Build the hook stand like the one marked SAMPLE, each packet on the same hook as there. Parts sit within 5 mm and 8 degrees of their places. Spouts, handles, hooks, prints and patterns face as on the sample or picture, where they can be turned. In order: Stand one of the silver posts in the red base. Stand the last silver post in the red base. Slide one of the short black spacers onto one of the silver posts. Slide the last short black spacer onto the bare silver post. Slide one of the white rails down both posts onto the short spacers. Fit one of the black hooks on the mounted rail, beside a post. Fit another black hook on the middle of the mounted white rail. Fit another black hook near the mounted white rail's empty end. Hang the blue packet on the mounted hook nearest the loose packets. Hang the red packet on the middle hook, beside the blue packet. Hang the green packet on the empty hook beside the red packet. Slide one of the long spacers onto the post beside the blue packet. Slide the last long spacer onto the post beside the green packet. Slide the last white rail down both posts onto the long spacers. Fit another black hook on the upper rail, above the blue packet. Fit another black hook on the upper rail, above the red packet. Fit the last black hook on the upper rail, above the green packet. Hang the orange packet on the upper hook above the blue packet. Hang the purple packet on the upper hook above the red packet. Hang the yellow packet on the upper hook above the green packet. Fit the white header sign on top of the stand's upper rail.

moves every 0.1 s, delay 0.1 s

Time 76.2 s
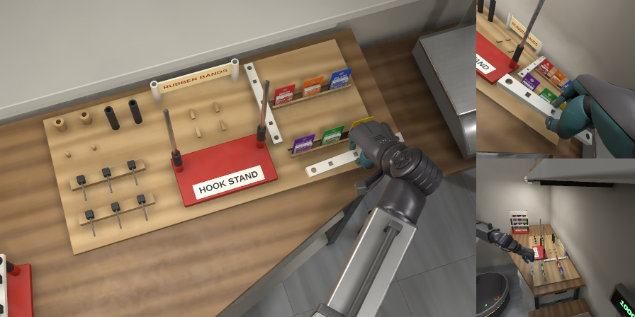C569 R561797371496600507464491593001t515532622i516564622m507532571r492528565l483531557e565752322

R489451487505497504500
R486451493504497504500
R481452500504497504500
R477454507504498504500
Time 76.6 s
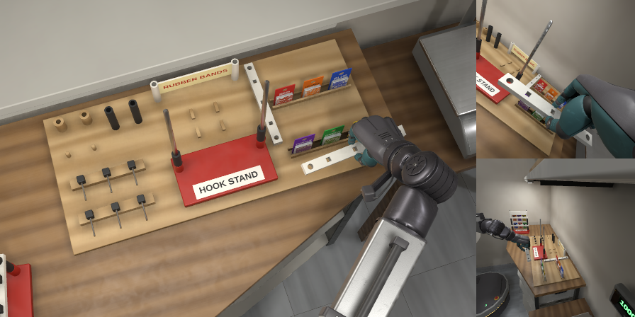C569 R556775366489598515461482590002t515532622i516564622m507533570r492529564l483531556e563737313

R473458513504498503500
R470461519503499502500
R467466523502500502500
R464470525
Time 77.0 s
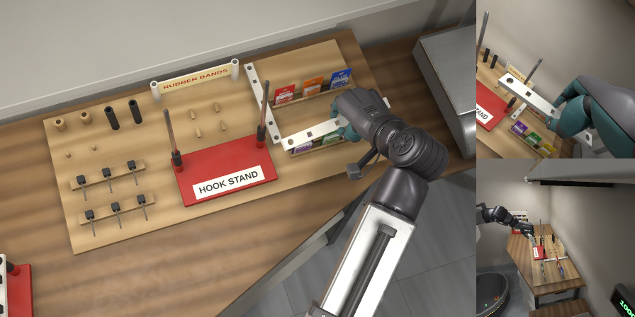C569 R544756372485597519460476589002t515532622i516564622m507533570r492529564l483531556e556723316

R462473527
R460476528
R458480527500501499500
R456485526499502499500
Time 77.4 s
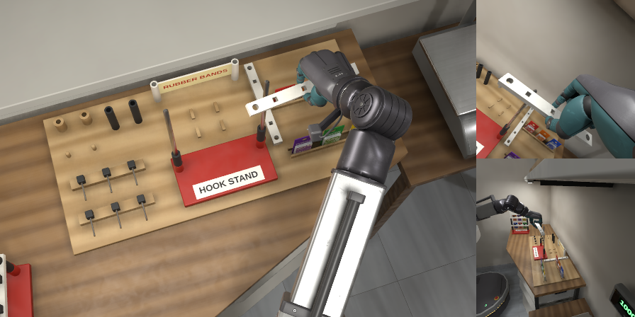C569 R527745383485597519460476589002t515532622i516564622m507533570r492529564l483531556e543712327

R453488524498503498500
R451491521497503497500
R449496514497503497500
R448501505496504496500
